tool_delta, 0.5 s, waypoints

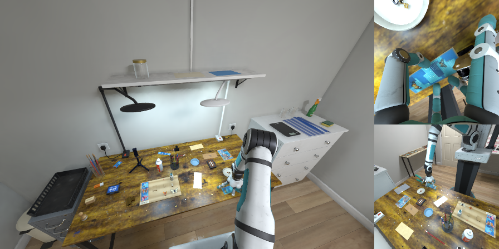R 352 933 516, 9 100 2, 23 0 -97, 50, tips 0 -33 135, 107 -35 134, 19 27 134, -20 27 135, -108 -35 134. Base. Camera 943, 0 56 83, 100 0 0

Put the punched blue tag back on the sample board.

R345493406501498468499t500501499i501500500m500499501r500499500l501500501 B500500500
